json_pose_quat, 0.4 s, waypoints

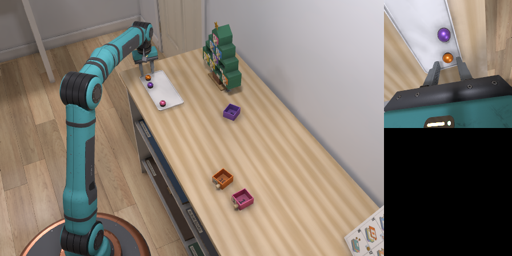R 730 415 52, 0 0 -100, -92 39 0, 40. Base. Camera -168 -968 1322, 45 54 -71, 75 -67 -3
{"arm": {"position": [0.730, 0.415, 0.052], "rotation": [0.001, -0.552, 0.834, -0.001], "gripper": 0.040}, "base": [0.000, 0.000, 0.000]}

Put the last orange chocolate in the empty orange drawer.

{"arm": {"position": [0.731, 0.415, 0.026]}}
